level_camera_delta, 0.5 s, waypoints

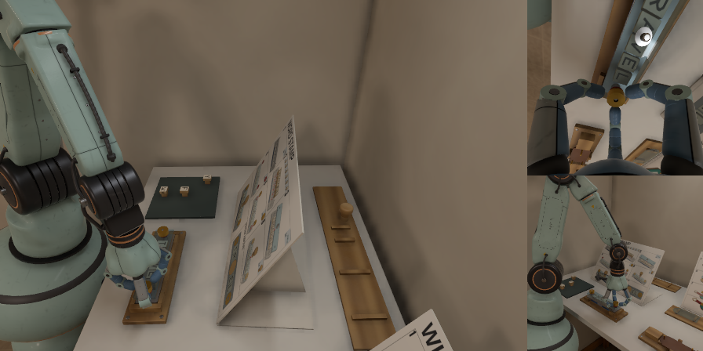R -231 565 405, 0 100 0, 99 0 -11, 32, tips 0 -24 133, 21 12 133, -21 12 133. Base. Camera 618, 1 58 82, 100 -1 0

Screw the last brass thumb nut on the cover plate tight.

R500500500500378500499t500500500i500500500m499500500 B500500500
